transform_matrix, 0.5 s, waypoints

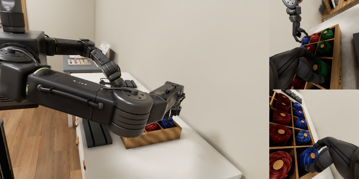R 627 -120 80, 0 1 -100, 70 71 0, 46, tips 12 8 105, 20 67 105, 5 66 105, -9 36 47, -18 35 43. L 466 34 79, 0 0 -100, -72 70 0, 46, tips 13 -4 105, 21 -62 106, 5 -63 104, -8 -35 47, -18 -35 43. Base. Camera 199 -705 488, 36 86 -36, 93 -36 9
right matrix: -0.713 0.701 -0.001 0.627 0.701 0.713 0.005 -0.120 0.005 0.003 -1.000 0.080; gripper: 0.046; thumb: 0.012 0.008 0.105; index: 0.020 0.067 0.105; middle: 0.005 0.066 0.105; ring: -0.009 0.036 0.047; little: -0.018 0.035 0.043
left matrix: -0.697 -0.717 -0.001 0.466 -0.717 0.697 0.002 0.034 -0.001 0.002 -1.000 0.079; gripper: 0.046; thumb: 0.013 -0.004 0.105; index: 0.021 -0.062 0.106; middle: 0.005 -0.063 0.104; ring: -0.008 -0.035 0.047; little: -0.018 -0.035 0.043
base: 0.000 0.000 0.000

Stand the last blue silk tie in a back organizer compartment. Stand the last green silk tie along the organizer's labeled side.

right matrix: -0.713 0.701 0.000 0.627 0.701 0.713 0.005 -0.120 0.003 0.004 -1.000 0.070; gripper: 0.031; thumb: 0.014 0.036 0.099; index: 0.019 0.052 0.103; middle: 0.004 0.053 0.101
left matrix: -0.696 -0.718 0.001 0.466 -0.718 0.696 0.001 0.034 -0.002 0.000 -1.000 0.070; gripper: 0.031; thumb: 0.016 -0.031 0.102; index: 0.018 -0.043 0.100; middle: 0.005 -0.058 0.102; ring: -0.008 -0.035 0.048
